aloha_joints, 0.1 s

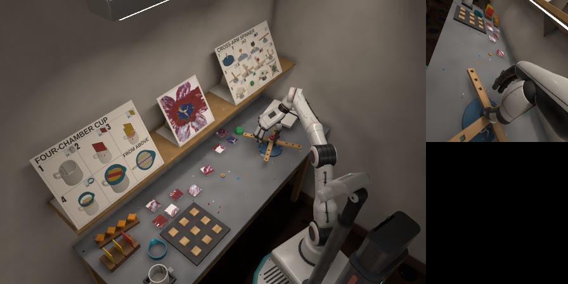R joints 26 29 64 -2 116 -138, 628 -129 896, -1 1 -100, 26 96 1, 58, tips 28 23 177, 34 102 178, 9 103 178, -14 57 94, -30 56 85. Torso joints 256. Base. Camera -329 872 2202, 60 -39 -70, -55 -84 0
[0.446, 0.505, 1.114, -0.037, 2.031, -2.410, 0.42, 0.028, 0.023, 0.177, 0.034, 0.102, 0.178, 0.009, 0.103, 0.178, -0.014, 0.057, 0.094, -0.030, 0.056, 0.085, 0.256, 0.000, 0.000, 0.000]

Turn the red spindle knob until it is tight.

[0.424, 0.551, 1.046, -0.033, 2.042, -2.394, 0.33, 0.020, 0.036, 0.175, 0.034, 0.101, 0.178, 0.009, 0.103, 0.178, -0.014, 0.057, 0.094, -0.030, 0.056, 0.084, 0.256, 0.000, 0.000, 0.001]
